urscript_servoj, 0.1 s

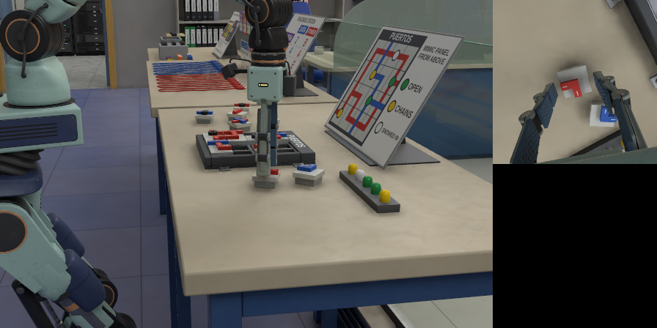R joints 29 40 -24 95 20 50 -24, 396 -377 901, 0 1 -100, 60 80 1, 62. Torso joints 350. Base. Camera -114 -1401 1217, 40 88 -27, 91 -42 0
servoj([0.5068, 0.6906, -0.4109, 1.6550, 0.3423, 0.8772, -0.4167])
rq_move(141)
set_torso([0.350])
set_base([0.000, 0.000, 0.0000])

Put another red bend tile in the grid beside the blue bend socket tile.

servoj([0.5111, 0.7019, -0.4050, 1.6595, 0.3485, 0.8608, -0.4212])
